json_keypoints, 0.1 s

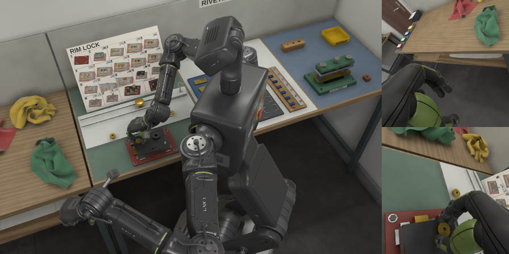R 397 12 871, 0 0 -100, 99 10 0, 17, tips 15 32 124, 24 63 125, 6 65 125, -10 43 56, -22 42 51. L 300 485 1101, 0 -1 -100, -100 0 0, 36, tips 15 -21 125, 24 -72 126, 6 -72 126, -10 -40 66, -22 -39 60. Base. Camera -233 861 2169, 27 -59 -76, -92 -39 -2
{"right": {"points": [396.2, 12.0, 991.2, 378.5, 9.9, 871.1, 414.8, 13.7, 871.3], "thumb": [14.7, 32.5, 124.0], "index": [24.1, 62.5, 124.9], "middle": [5.9, 65.4, 124.6], "ring": [-9.8, 42.9, 55.5], "little": [-22.0, 41.7, 50.7]}, "left": {"points": [299.5, 485.8, 1220.7, 271.7, 484.9, 1100.6, 328.1, 484.9, 1100.8], "thumb": [15.5, -20.7, 124.8], "index": [24.2, -72.0, 125.5], "middle": [6.1, -72.3, 125.5], "ring": [-9.8, -40.2, 65.9], "little": [-21.5, -39.3, 59.6]}, "base": [0.0, 0.0, 0.000]}

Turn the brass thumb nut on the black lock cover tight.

{"right": {"points": [397.8, 11.2, 991.3, 387.4, 10.3, 871.3, 408.8, 11.4, 871.3], "thumb": [16.4, 52.6, 116.9], "index": [22.6, 53.7, 121.9], "middle": [5.6, 55.9, 120.7], "ring": [-10.0, 42.6, 56.1], "little": [-21.3, 40.8, 51.2]}, "left": {"points": [299.4, 485.5, 1220.8, 271.5, 484.6, 1100.7, 328.0, 484.5, 1100.9], "index": [24.2, -72.1, 125.6], "middle": [6.1, -72.1, 125.5], "ring": [-9.8, -40.3, 65.4], "little": [-21.4, -39.3, 59.3]}, "base": [-0.1, 0.0, 0.000]}
